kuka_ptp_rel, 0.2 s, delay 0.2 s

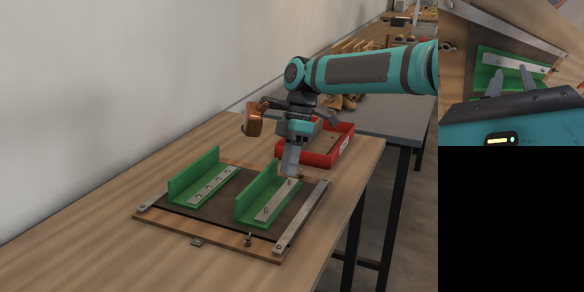R joints 28 -1 107 17 87 -72, 557 -194 924, -4 35 -93, -65 70 29, 36. Camera 149 714 1402, 51 -76 -39, -83 -56 1

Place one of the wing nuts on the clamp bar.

PTP_REL {A1 0.52, A2 0.27, A3 -0.57, A4 -3.31, A5 -1.94, A6 20.06}
